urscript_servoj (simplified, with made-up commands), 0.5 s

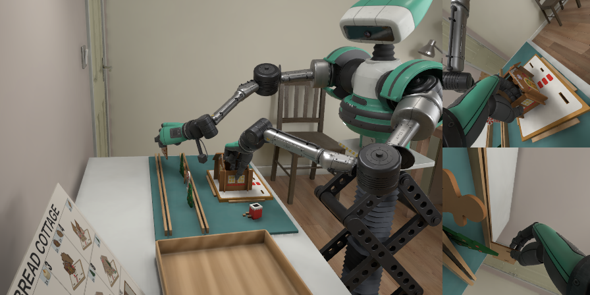R joints 91 13 -114 56 30 -78 38, 691 -233 930, 8 -88 -46, 100 10 0, 0, tips 15 41 124, 24 55 125, 6 56 125, -10 43 56, -22 42 51. L joints 59 37 -63 99 84 -55 -45, 485 2 901, 18 -13 -97, -1 99 -14, 13, tips 14 -32 124, 24 -60 125, 7 -60 125, -10 -41 61, -21 -40 55. Torso joints 274. Base. Camera 788 1154 1387, -20 -93 -32, -98 20 5
right: servoj([1.5858, 0.2237, -1.9954, 0.9786, 0.5203, -1.3640, 0.6619])
right: rq_move(255)
right: set_thumb([0.015, 0.041, 0.124])
right: set_index([0.024, 0.055, 0.125])
right: set_middle([0.006, 0.056, 0.125])
right: set_ring([-0.010, 0.043, 0.056])
right: set_little([-0.022, 0.042, 0.051])
left: servoj([1.0299, 0.6519, -1.1071, 1.7220, 1.4636, -0.9619, -0.7808])
left: rq_move(222)
left: set_thumb([0.014, -0.032, 0.124])
left: set_index([0.024, -0.060, 0.125])
left: set_middle([0.007, -0.060, 0.125])
left: set_ring([-0.010, -0.041, 0.061])
left: set_little([-0.021, -0.040, 0.055])
set_torso([0.274])
set_base([0.000, 0.000, 0.0000])

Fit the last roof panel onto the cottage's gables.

right: servoj([1.6349, 0.2564, -1.9712, 1.0423, 0.5329, -1.4002, 0.6285])
right: set_thumb([0.016, 0.052, 0.121])
right: set_index([0.023, 0.050, 0.124])
right: set_middle([0.006, 0.050, 0.123])
right: set_ring([-0.010, 0.042, 0.056])
right: set_little([-0.021, 0.041, 0.051])
left: servoj([1.0462, 0.6696, -1.0902, 1.7557, 1.4717, -0.9831, -0.7447])
left: rq_move(221)
left: set_thumb([0.015, -0.032, 0.124])
left: set_ring([-0.010, -0.041, 0.065])
left: set_little([-0.021, -0.040, 0.058])
set_base([0.000, 0.000, 0.0002])
